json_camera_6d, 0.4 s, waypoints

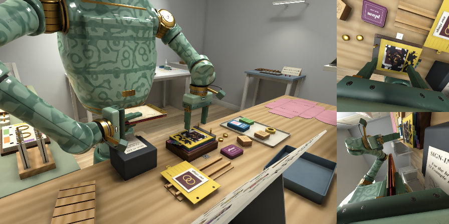R -103 19 642, 61 -24 75, -6 94 34, 12. L 105 45 734, -3 93 36, -77 21 -60, 80. Base. Camera 1212, 3 -93 -36
{"right": {"position": [-0.103, 0.019, 0.642], "rotation": [0.787, 0.259, -0.559, -0.064, 0.937, 0.345], "gripper": 0.012}, "left": {"position": [0.105, 0.045, 0.734], "rotation": [0.638, 0.297, -0.711, -0.770, 0.205, -0.605], "gripper": 0.080}, "base": [0.000, 0.000, 0.000]}

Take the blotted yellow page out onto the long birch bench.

{"right": {"position": [-0.105, 0.019, 0.642], "rotation": [0.788, 0.260, -0.559, -0.061, 0.935, 0.348], "gripper": 0.000}, "left": {"position": [0.100, 0.082, 0.746], "rotation": [0.631, 0.304, -0.714, -0.775, 0.205, -0.598], "gripper": 0.080}, "base": [0.000, 0.000, 0.000]}
